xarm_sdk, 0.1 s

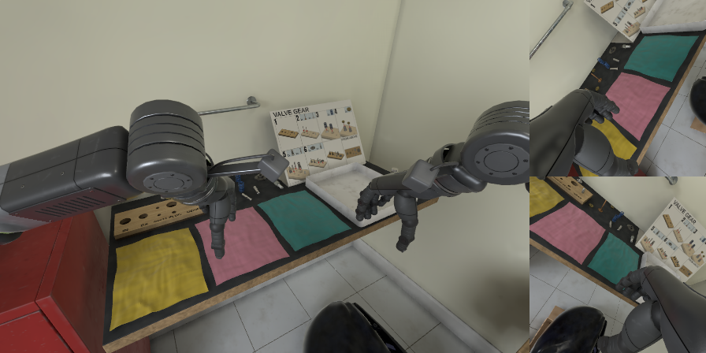R 527 -138 205, -1 0 -100, 85 53 -1, 72, tips 15 6 125, 21 95 126, 4 92 125, -12 93 122, -28 94 107. L 471 136 217, -1 0 -100, -99 -11 0, 73, tips 15 -6 125, 21 -95 126, 4 -92 125, -12 -93 121, -28 -94 107. Base. Head 9 20. Camera 165 14 501, 87 14 -48, 15 -99 -2
right.set_servo_cartesian([526.9, -138.5, 204.8, -179.7, 0.0, 122.3])
right.set_gripper_position(640)
right.move_thumb(15.0, 6.3, 125.0)
right.move_index(20.7, 94.9, 126.2)
right.move_middle(4.1, 92.2, 125.4)
right.move_ring(-12.3, 93.1, 121.6)
right.move_little(-27.6, 94.3, 107.3)
left.set_servo_cartesian([470.7, 136.0, 217.2, 179.7, 0.2, -83.7])
left.set_gripper_position(643)
left.move_thumb(15.3, -6.2, 125.3)
left.move_index(20.7, -95.3, 126.2)
left.move_middle(4.2, -92.5, 124.8)
left.move_ring(-12.3, -93.5, 121.5)
left.move_little(-27.7, -94.3, 107.3)
base.move(0.0, 0.0, 0.0)
head.move(8.5, 20.1)

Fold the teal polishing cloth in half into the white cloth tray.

right.set_servo_cartesian([540.8, -144.6, 187.5, -180.1, 0.2, 127.7])
right.set_gripper_position(596)
right.move_thumb(15.5, 14.4, 124.5)
right.move_index(20.7, 93.6, 126.8)
right.move_middle(4.1, 89.7, 125.4)
right.move_ring(-12.3, 90.1, 121.6)
right.move_little(-27.6, 92.0, 108.4)
left.set_servo_cartesian([477.3, 99.2, 197.7, 179.7, 0.2, -82.5])
left.set_gripper_position(604)
left.move_thumb(15.3, -13.3, 124.3)
left.move_index(20.7, -93.0, 126.3)
left.move_middle(4.1, -88.3, 125.2)
left.move_ring(-12.3, -90.4, 121.5)
left.move_little(-27.6, -92.0, 108.4)
